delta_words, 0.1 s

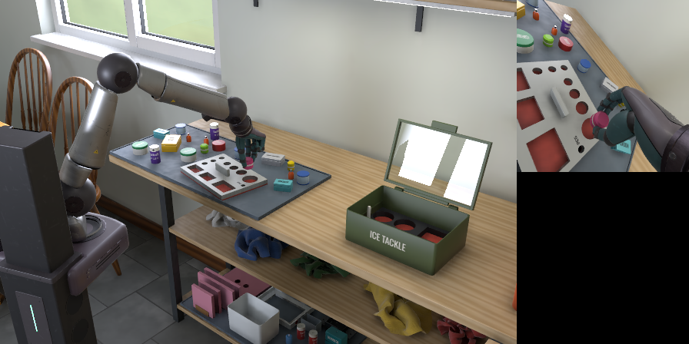R -54 792 1679, 0 100 0, 39 0 92, 28, tips 15 25 124, 23 68 125, 6 68 125, -10 40 59, -21 40 53. Base. Camera 879, -1 44 90, 100 2 0

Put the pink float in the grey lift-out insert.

R left 23 down 14 away 36 tipaway 0 close 15t500508498i499496499m500496499r500501499l500501499
